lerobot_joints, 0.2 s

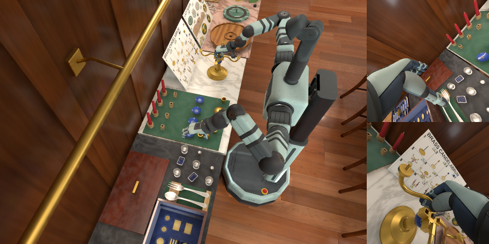R joints 163 78 18 131 51 26 -43, 455 -342 184, 16 1 -99, 98 -11 15, 0, tips 13 39 103, 20 40 105, 5 39 102, -9 37 47. L joints 170 70 47 114 83 -11 -50, 424 369 355, 0 0 -100, -100 -1 0, 81, tips 13 10 103, 18 -89 104, 3 -89 105, -11 -90 102. Torso joints 716. Base. Camera 296 947 1344, 17 -53 -83, -96 -27 -2
{"right_j1.pos": 162.8, "right_j2.pos": 77.5, "right_j3.pos": 17.8, "right_j4.pos": 131.1, "right_j5.pos": 51.3, "right_j6.pos": 25.7, "right_j7.pos": -42.8, "right_grip.pos": 0, "right_thumb_x.pos": 12.7, "right_thumb_y.pos": 38.5, "right_thumb_z.pos": 103.4, "right_index_x.pos": 19.9, "right_index_y.pos": 39.9, "right_index_z.pos": 104.8, "right_middle_x.pos": 4.7, "right_middle_y.pos": 38.7, "right_middle_z.pos": 102.2, "right_ring_x.pos": -8.7, "right_ring_y.pos": 36.6, "right_ring_z.pos": 46.9, "left_j1.pos": 170.1, "left_j2.pos": 70.2, "left_j3.pos": 47.3, "left_j4.pos": 114.4, "left_j5.pos": 83.3, "left_j6.pos": -11.3, "left_j7.pos": -50.2, "left_grip.pos": 100, "left_thumb_x.pos": 12.6, "left_thumb_y.pos": 10.3, "left_thumb_z.pos": 103.3, "left_index_x.pos": 17.7, "left_index_y.pos": -89.0, "left_index_z.pos": 104.3, "left_middle_x.pos": 3.4, "left_middle_y.pos": -89.5, "left_middle_z.pos": 105.3, "left_ring_x.pos": -10.5, "left_ring_y.pos": -90.1, "left_ring_z.pos": 102.1, "t1.pos": 716.3, "forward.pos": 0.0, "left.pos": 0.0, "turn_left.pos": 0.0}

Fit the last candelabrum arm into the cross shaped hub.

{"right_j1.pos": 158.8, "right_j2.pos": 75.3, "right_j3.pos": 20.6, "right_j4.pos": 128.8, "right_j5.pos": 51.8, "right_j6.pos": 23.0, "right_j7.pos": -40.8, "right_grip.pos": 0, "right_thumb_x.pos": 18.6, "right_thumb_y.pos": 67.5, "right_thumb_z.pos": 85.4, "right_index_x.pos": 14.0, "right_index_y.pos": 23.3, "right_index_z.pos": 96.0, "right_middle_x.pos": 3.7, "right_middle_y.pos": 29.5, "right_middle_z.pos": 95.5, "right_ring_x.pos": -8.6, "right_ring_y.pos": 36.0, "right_ring_z.pos": 47.4, "left_j1.pos": 170.0, "left_j2.pos": 70.3, "left_j3.pos": 47.3, "left_j4.pos": 114.5, "left_j5.pos": 83.2, "left_j6.pos": -11.2, "left_j7.pos": -50.2, "left_grip.pos": 100, "left_thumb_x.pos": 12.6, "left_thumb_y.pos": 10.3, "left_thumb_z.pos": 103.3, "left_index_x.pos": 17.8, "left_index_y.pos": -89.0, "left_index_z.pos": 104.3, "left_middle_x.pos": 3.4, "left_middle_y.pos": -89.5, "left_middle_z.pos": 105.3, "left_ring_x.pos": -10.6, "left_ring_y.pos": -90.1, "left_ring_z.pos": 102.1, "t1.pos": 717.3, "forward.pos": 0.0, "left.pos": -0.2, "turn_left.pos": 0.0}
